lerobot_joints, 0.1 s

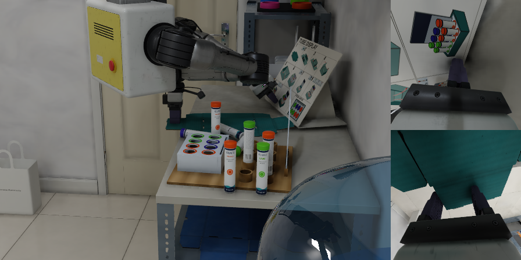R joints 73 -7 -108 112 76 -86 156, 222 103 872, -8 -13 -99, -54 -83 16, 61. L joints 82 21 -108 84 47 -45 -25, 650 41 897, 58 -23 -78, -73 28 -62, 0. Torso joints 358. Base. Camera -741 -1607 1528, 49 80 -34, 85 -52 0
{"right_j1.pos": 72.6, "right_j2.pos": -6.9, "right_j3.pos": -108.0, "right_j4.pos": 112.2, "right_j5.pos": 76.1, "right_j6.pos": -86.2, "right_j7.pos": 155.6, "right_grip.pos": 65, "left_j1.pos": 81.6, "left_j2.pos": 21.1, "left_j3.pos": -107.7, "left_j4.pos": 83.8, "left_j5.pos": 46.9, "left_j6.pos": -44.9, "left_j7.pos": -24.9, "left_grip.pos": 0, "t1.pos": 357.9, "forward.pos": 0.0, "left.pos": 0.0, "turn_left.pos": 0.0}

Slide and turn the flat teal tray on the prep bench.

{"right_j1.pos": 72.5, "right_j2.pos": -6.7, "right_j3.pos": -108.0, "right_j4.pos": 112.6, "right_j5.pos": 76.1, "right_j6.pos": -86.2, "right_j7.pos": 155.9, "right_grip.pos": 64, "left_j1.pos": 81.4, "left_j2.pos": 20.6, "left_j3.pos": -107.9, "left_j4.pos": 82.8, "left_j5.pos": 47.1, "left_j6.pos": -44.8, "left_j7.pos": -25.1, "left_grip.pos": 0, "t1.pos": 357.7, "forward.pos": 0.0, "left.pos": 0.0, "turn_left.pos": 0.0}
